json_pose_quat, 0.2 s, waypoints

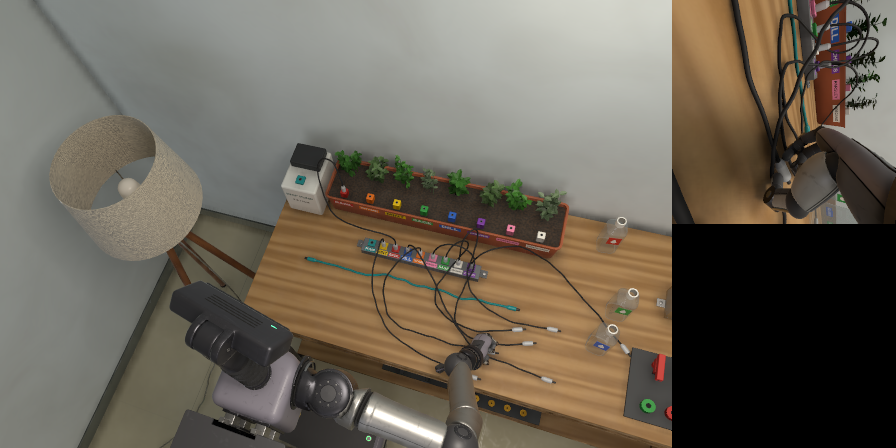R 355 -476 803, 2 -50 -86, 100 3 0, 10, tips 13 23 90, 14 55 91, 5 36 62, -8 34 55. Base. Camera -80 -416 2460, 38 27 -89, 32 -94 -15
{"arm": {"position": [0.355, -0.476, 0.803], "rotation": [0.187, 0.671, 0.694, -0.182], "gripper": 0.010, "thumb": [0.013, 0.023, 0.090], "index": [0.014, 0.055, 0.091], "middle": [0.005, 0.036, 0.062], "ring": [-0.008, 0.034, 0.055]}, "base": [0.000, 0.000, 0.000]}

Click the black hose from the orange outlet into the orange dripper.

{"arm": {"position": [0.354, -0.475, 0.801], "rotation": [0.186, 0.671, 0.694, -0.181], "gripper": 0.013, "thumb": [0.015, 0.021, 0.092], "index": [0.014, 0.056, 0.091]}}
